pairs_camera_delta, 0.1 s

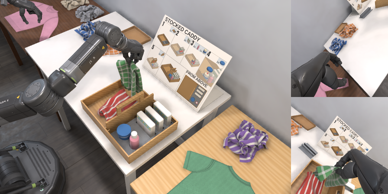R -58 -149 1067, 0 65 76, 78 -48 41, 0, tips 13 38 125, 24 48 125, 6 52 126, -10 43 56, -22 42 51. L -636 -429 1426, -1 65 76, -95 24 -22, 48, tips 15 -15 124, 24 -78 125, 6 -78 125, -10 -40 66, -22 -39 60. Base. Camera 1805, 1 -65 -76

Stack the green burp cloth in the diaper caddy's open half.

R: position x=+0 y=+7 z=+8 rotation rx=+0.0 ry=+0.1 rz=+0.1 thumb thumb_x=+8 thumb_y=+41 thumb_z=-22 index index_x=-7 index_y=-18 index_z=-10 middle middle_x=-2 middle_y=-19 middle_z=-12 ring ring_x=+0 ring_y=+0 ring_z=+0 little little_x=+0 little_y=+0 little_z=+0 | L: position x=+0 y=+0 z=+0 thumb thumb_x=+0 thumb_y=+0 thumb_z=+0 index index_x=+0 index_y=+0 index_z=+0 middle middle_x=+0 middle_y=+0 middle_z=+0 ring ring_x=+0 ring_y=+0 ring_z=+0 little little_x=+0 little_y=+0 little_z=+0
